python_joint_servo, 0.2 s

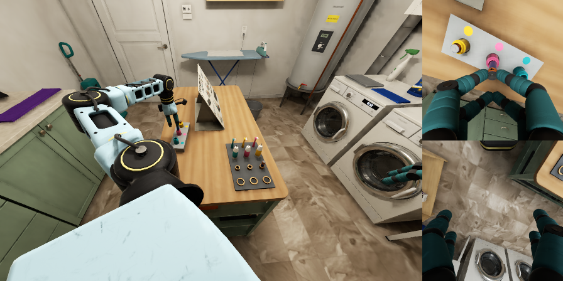R joints 108 12 -96 57 -74 97 135, 565 -71 287, 0 0 -100, 0 100 0, 112, tips 19 -66 131, 19 66 131, -19 66 131, -19 -66 131. L joints 86 113 -95 81 93 -81 49, 228 687 117, 0 0 -100, -14 -99 0, 8, tips 18 12 130, 19 -13 131, -19 -5 128, -19 6 128. Torso joints 753. Base. Head 59 45. Camera 95 72 595, 36 60 -71, 86 -52 0
right.servo_j([1.880, 0.211, -1.680, 0.996, -1.293, 1.699, 2.358])
right.gripper.move(0.112)
right.move_thumb(0.019, -0.066, 0.131)
right.move_index(0.019, 0.066, 0.131)
right.move_middle(-0.019, 0.066, 0.131)
right.move_ring(-0.019, -0.066, 0.131)
left.servo_j([1.500, 1.979, -1.665, 1.417, 1.623, -1.412, 0.858])
left.gripper.move(0.008)
left.move_thumb(0.018, 0.012, 0.130)
left.move_index(0.019, -0.013, 0.131)
left.move_middle(-0.019, -0.005, 0.128)
left.move_ring(-0.019, 0.006, 0.128)
torso.move(0.753)
base.move(0.000, 0.000, 0.000)
head.move(1.027, 0.793)

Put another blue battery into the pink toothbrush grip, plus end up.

left.servo_j([1.495, 1.970, -1.714, 1.410, 1.635, -1.358, 0.857])
left.gripper.move(0.000)
left.move_thumb(0.018, 0.001, 0.125)
left.move_index(0.019, 0.006, 0.122)
left.move_middle(-0.019, 0.006, 0.122)
left.move_ring(-0.019, -0.005, 0.123)
